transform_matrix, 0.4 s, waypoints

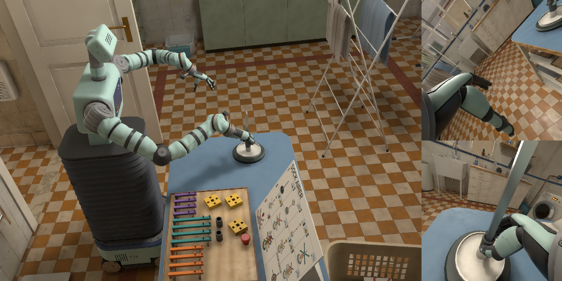R 698 -152 78, 26 39 -88, 86 -50 4, 22, tips 13 23 104, 20 57 105, 5 57 105. L 506 242 150, 0 0 -100, -100 0 0, 81, tips 13 10 103, 18 -89 104, 3 -90 105. Base. Camera 599 -1639 1256, -4 79 -61, 99 -3 -10
right matrix: 0.429 0.864 0.263 0.698 0.772 -0.502 0.390 -0.152 0.469 0.036 -0.882 0.078; gripper: 0.022; thumb: 0.013 0.023 0.104; index: 0.020 0.057 0.105; middle: 0.005 0.057 0.105
left matrix: 0.001 -1.000 -0.003 0.506 -1.000 -0.001 -0.001 0.242 0.001 0.003 -1.000 0.150; gripper: 0.081; thumb: 0.013 0.010 0.103; index: 0.018 -0.089 0.104; middle: 0.003 -0.090 0.105
base: 0.000 0.000 0.000

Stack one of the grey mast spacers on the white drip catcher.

right matrix: 0.429 0.864 0.263 0.694 0.772 -0.502 0.390 -0.156 0.469 0.036 -0.882 0.088; gripper: 0.038; thumb: 0.013 0.013 0.104; index: 0.020 0.066 0.105; middle: 0.005 0.066 0.105
